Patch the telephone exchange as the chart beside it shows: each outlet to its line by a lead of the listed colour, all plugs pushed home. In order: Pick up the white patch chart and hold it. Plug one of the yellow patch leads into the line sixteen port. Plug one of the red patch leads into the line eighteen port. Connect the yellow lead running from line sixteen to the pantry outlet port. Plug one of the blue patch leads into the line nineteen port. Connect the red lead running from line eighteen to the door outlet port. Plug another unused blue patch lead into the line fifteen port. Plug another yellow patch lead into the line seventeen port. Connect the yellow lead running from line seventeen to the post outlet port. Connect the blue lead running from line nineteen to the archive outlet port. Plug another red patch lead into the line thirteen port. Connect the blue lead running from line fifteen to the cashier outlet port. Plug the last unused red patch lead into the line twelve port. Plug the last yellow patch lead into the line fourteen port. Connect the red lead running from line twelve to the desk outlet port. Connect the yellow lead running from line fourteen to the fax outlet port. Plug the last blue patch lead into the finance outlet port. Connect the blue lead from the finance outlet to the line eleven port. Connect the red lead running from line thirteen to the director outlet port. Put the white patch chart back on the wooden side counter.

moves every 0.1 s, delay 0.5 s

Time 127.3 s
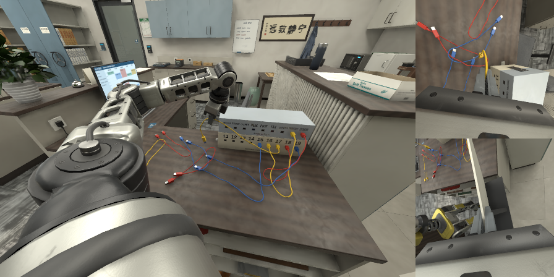C535 R630546222470581550594535500004e595514146 L504573383482593533540476589003e445536345 E555535

hold
hold
hold
hold
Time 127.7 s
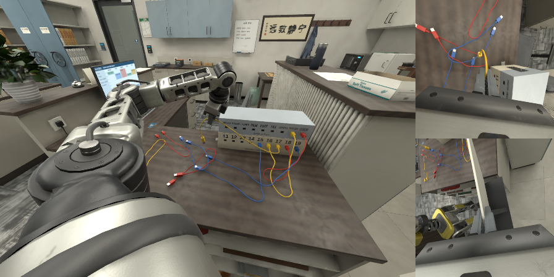C535 R630546222470581550594535500004e595514146 L503573383482593533540476589003e445536345 E555535

hold
L503503495499500500500
L508508488
L514513480499501501500e509501504
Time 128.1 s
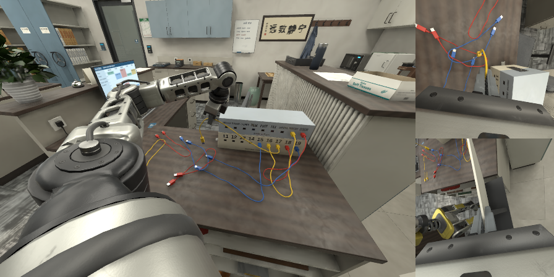C535 R630546222470581550594535500004e595514146 L503573383482593533540476589003e445536345 E555535

L519518473498502502500e514501505
L522520470497501503500
L522521470497501503500
L522522472497502503500
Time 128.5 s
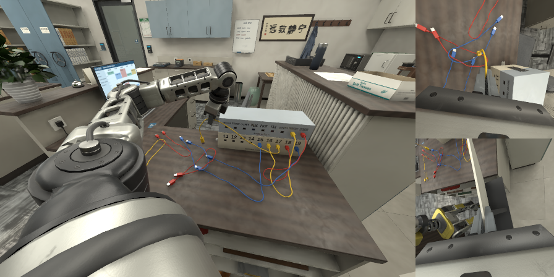C535 R630546222470582550594535500004e595514146 L504574382482593533540477589003e446536345 E555535

L523521475496502502500
L523521479496501502500
L523522482497501503500
L523523483498502503500
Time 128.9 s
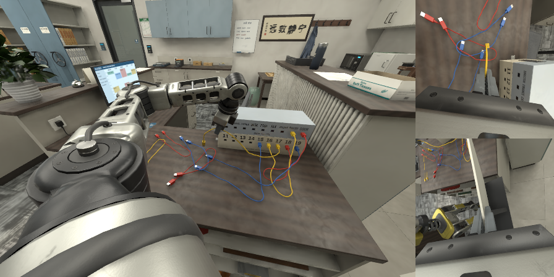C535 R630546222470581550594535500004e595514146 L512580372479593531542480589003e452537347 E555535

L524522485498502502500
L524522486497501502500
L523522486497501502500
L522521486498501502500e528508495
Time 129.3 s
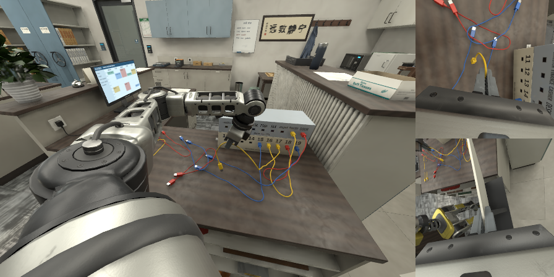C535 R630546223470581550594535500004e595514146 L522590360476594526544486589003e463541349 E555535

L522520487498501502500e527508494
L521520488498502502500e526509493
L521520488498502502500
L521518488498501501500
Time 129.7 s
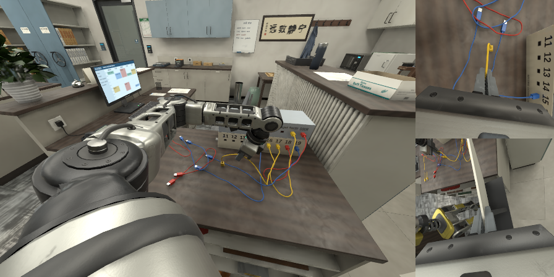C535 R630546223470582550594535500004e595514146 L533600353472593523547492588003e476546349 E555535

L519518488499501501500
L516517490
L514515492500500500500
L511513493
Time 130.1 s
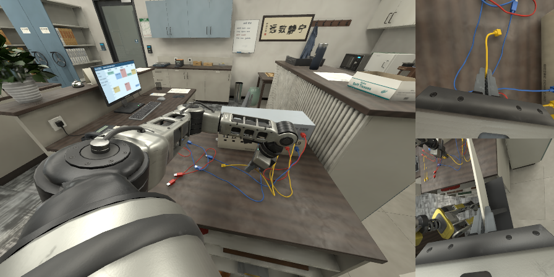C535 R630546222470581550594535500004e595514146 L542610347469593520549497587003e488550346 E555535

L509510495500500500525
L505506497
hold
hold
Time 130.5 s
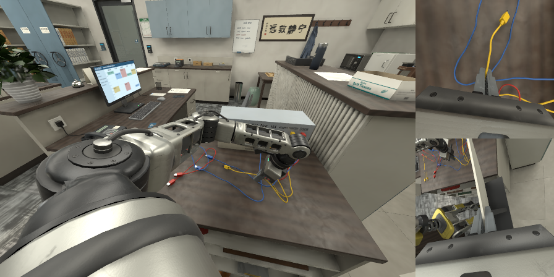C535 R630546222470581550594535500004e595514146 L551618342467593519550500587003e498555342 E555535

hold
hold
L500498501
L500492500
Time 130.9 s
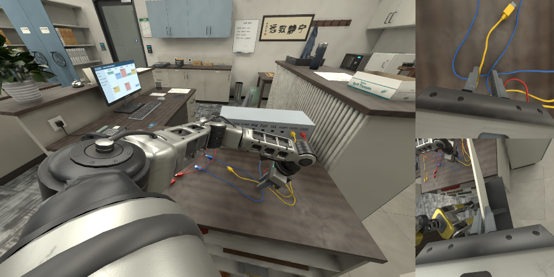C535 R630546222470581550594535500004e595514146 L555622340467592519550500587028e503557339 E555535

L499484500
L493473504501500501500
L486467508502500503500e492483509
L477478513504500508500e493486507
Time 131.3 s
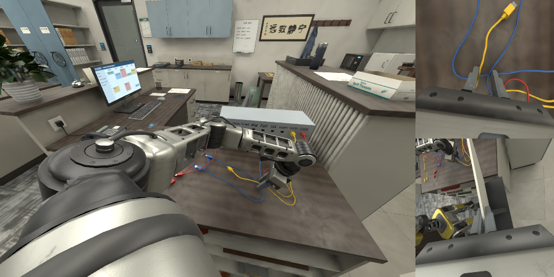C535 R630546222470581550594535500004e595514146 L555622340467593519550500587028e502557339 E555535

L469494518507500513500e494494504
L463502522508500515500e492492505
L460504524508500514500e490487507
L459505523507500513500e486489507
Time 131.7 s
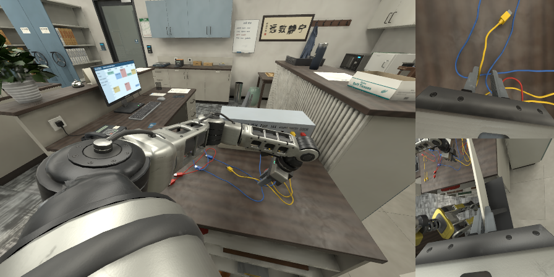C535 R630546223470581550594535500004e595514146 L554615341467592520550499587028e501555341 E555535

L462504521506499511500e484494506
L472503516504499507500
L483502510502500504500
L491501505
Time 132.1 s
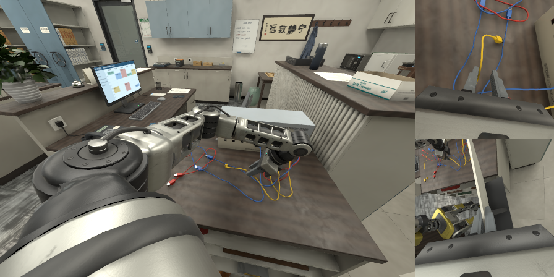C535 R630546222470581550594535500004e595514146 L541610348452583528550500587028e497550343 E555535

L496501502
hold
L500500500
hold
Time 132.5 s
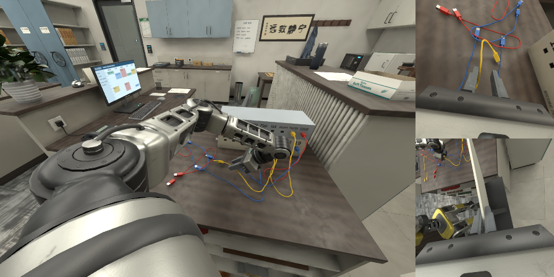C535 R630546222470582550594535500004e595514146 L525612357440572534549500587028e491546346 E555535

hold
hold
hold
hold
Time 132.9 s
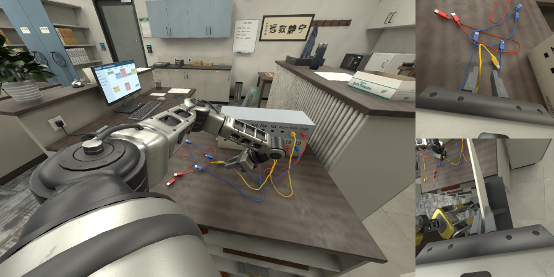C535 R630546222470581550594535500004e595514146 L523612359439571535550500587028e490546346 E555535

L497493498e499494501
L494486495500501500500e494489503
L492477494501506500500e487485505
L491471496501512499500
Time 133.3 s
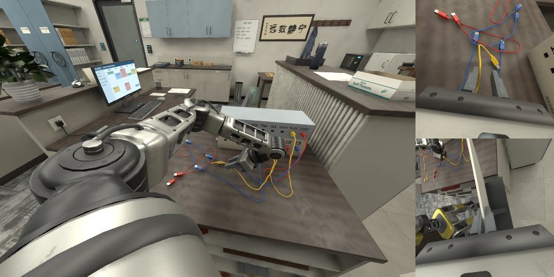C535 R630546222470581550594535500004e595514146 L523612359439571535550500587028e490546346 E555535

L495475504501521498500
L499485512501529498500
L503493516501532497500
L505498517501533497500
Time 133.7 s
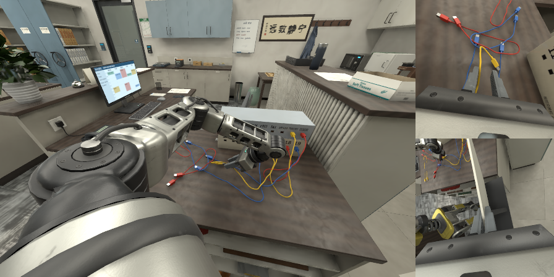C535 R630546223470581550594534500004e595514146 L522609358439571535550500586028e488544347 E555535

L505501516501533497500e466493500
L505503515500533497500
L503505515500533496500
L501506513499533496500
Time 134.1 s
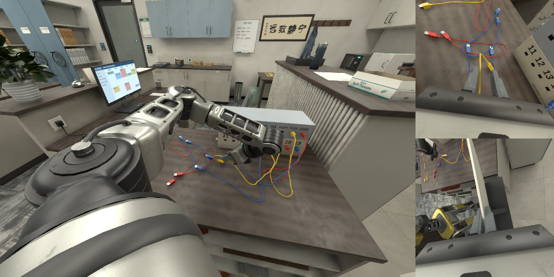C535 R630546223470581550594535500004e595514146 L520599359455572553574497567028e478538349 E555535

L500506510499533497500
L499506508499533497500
L497507505498533497500
L496507503497532498500
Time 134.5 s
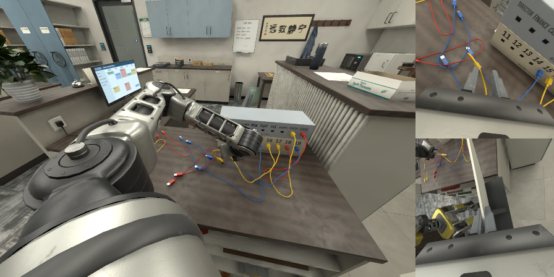C535 R630546223470581550594535500004e595514146 L522599366490573568597492522028e462535349 E555535

L495506500497530498500
L495505498497529498500
L496504496497526499500
L498502495498522499500
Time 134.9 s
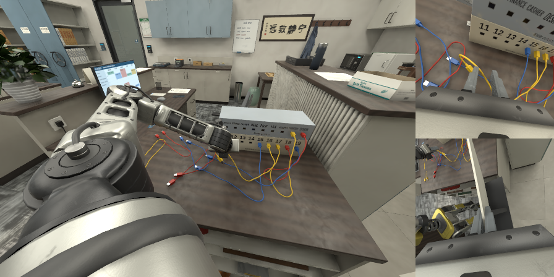C535 R630546222470581550594535500004e595514146 L523602371528573562595487473028e440537343 E555535

L498502495499520499500
L496504495499519500500
L491510499498517500500
L487514504498515500500
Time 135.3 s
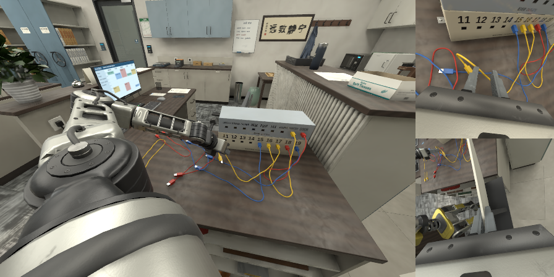C535 R630546222470581550594535500004e595514146 L521604371552574543576483437028e425537334 E555535

L487515505499513500500
L493514505500508499500
L497512504
L499508502
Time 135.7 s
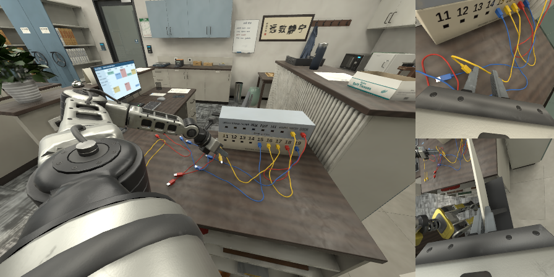C535 R630546222470581550594535500004e595514146 L519606369564574519548480415028e423536333 E555535

L499504501
hold
hold
hold
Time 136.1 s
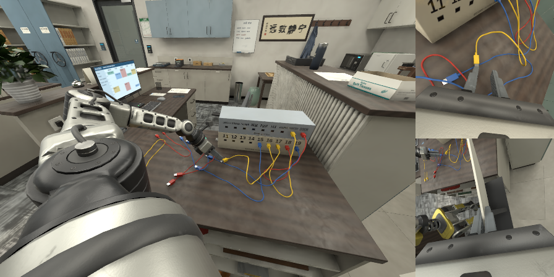C535 R630546222470581550594535500004e595514146 L515612371567574506532478408028e425536334 E555535

hold
hold
hold
hold
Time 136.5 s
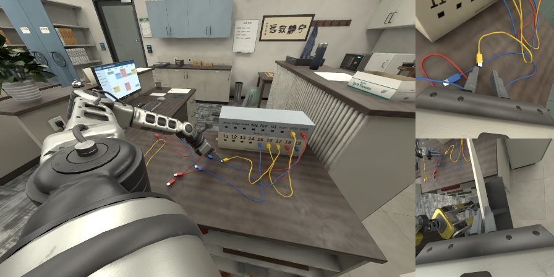C535 R630546222470581550594535500004e595514146 L514614372567574505532478408028e426537335 E555535

L500492500
L500485500
L499482500
L499483500
L500489500
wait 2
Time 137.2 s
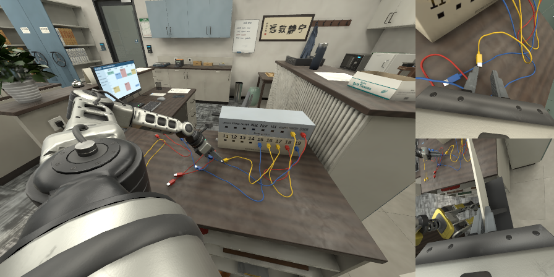C535 R630546222470582550594535500004e595514146 L514613372567574505532478408028e425537334 E555535

hold
hold
L501500499500501500500
L504499498500502501500
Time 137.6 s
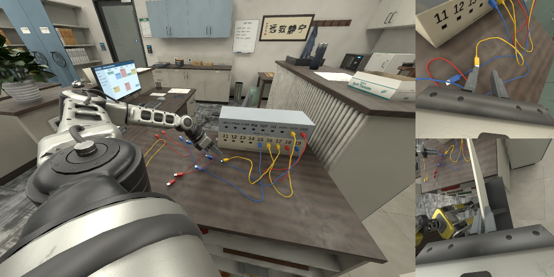C535 R630546223470581550594535500004e595514146 L514606372567574505532478408028e423536332 E555535

L508497496501504502500
L511497494502505502500
L514496493502506502500e509497507
L517495491503508502500
L520495489503509502500
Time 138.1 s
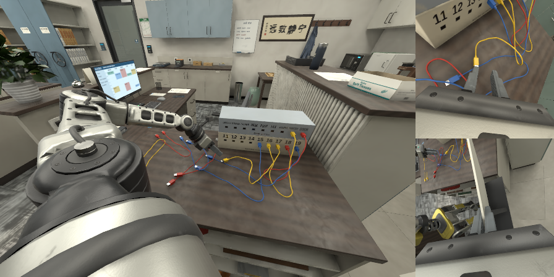C535 R630546222470581550594535500004e595514146 L515606372567574505531478408028e423536332 E555535

L523495487503510503500
L525494485504510503500
L526495483505510502500e517507509
L527495481505511501500e518507509
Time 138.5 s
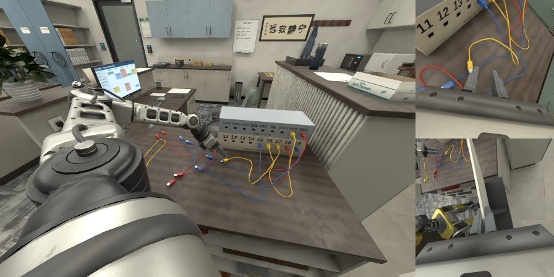C535 R630547223470581550594534500004e595514146 L520605369565576501524481405028e426536335 E555535

Re500501500 L528494481504510501500e517514508
L528493480504509501500e518517507
L531494477505509500500e521523507
L534492478506508498500e522526506
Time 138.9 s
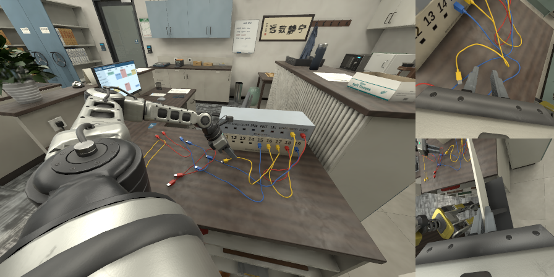C535 R630547222470582550594535500004e595514146 L531603363561579496510488401028e432536339 E555535

L528491483505504498500e517525503
L524489487504502497500e515524501
L520489491504500496500e513526498
L517489495503497495500e510528495
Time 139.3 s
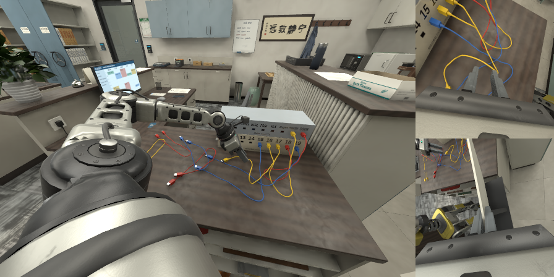C535 R630546223470581550594534500004e595514146 L542600355559580493496494400028e439539343 E555535

L513489500503494494500e508530492
L509489505502491494500e506530490
L503491511501489495500e504530488
L497493516501487495500e502528486
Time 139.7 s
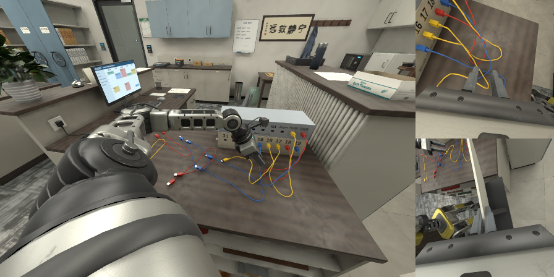C535 R630546222470581550594535500004e595514146 L554596347562579495489502401028e448551344 E555535

L492494520500484496500e499528484
L486496523499483496500e498526482
L480499525499482497500e495524481
L475502527499481498500e494522481
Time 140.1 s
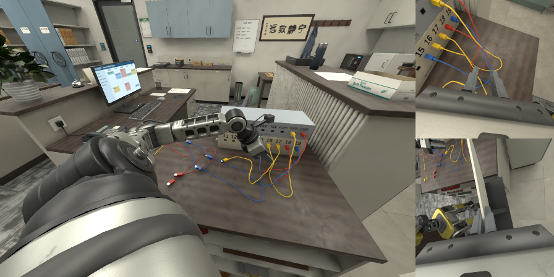C535 R630546222470581550594535500004e595514146 L559591348568573505500506400028e451564341 E555535

L472504527499481498500e494520481
L469506525498482499500e493518481
L468507522498483500500e493515482
L468507520499484500500e494512483
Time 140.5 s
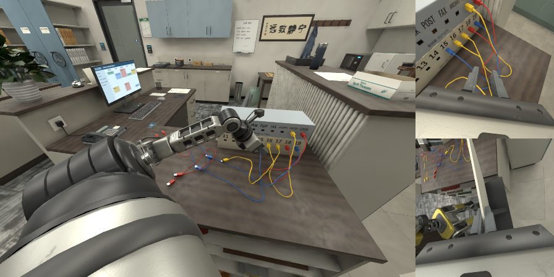C535 R630546223470581550594535500004e595514146 L555589358569569521525504403028e451576334 E555535

L469507517499485501500e494510485
L472506514498487501500e495507488
L477505511499490501500e496505490
L482505508500492501500e496504492
